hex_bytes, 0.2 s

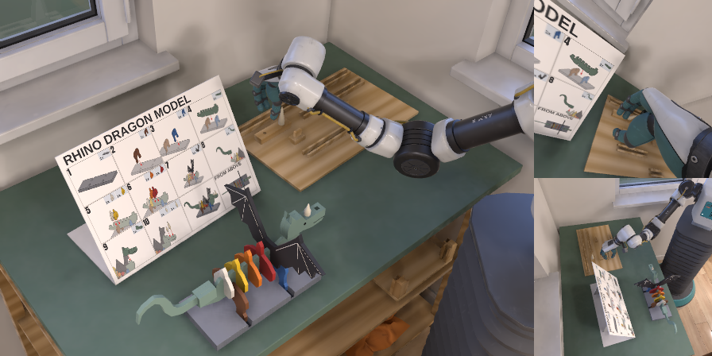R 37 946 1201, 2 100 0, -53 1 85, 25, tips 15 27 125, 23 67 126, 7 67 125, -10 41 66, -21 39 60. Base. Camera 1152, 2 70 72, 100 -3 0

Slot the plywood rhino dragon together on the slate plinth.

7B18538598077FD7E3BD9800800800800800800800800800800800800800800800800800800
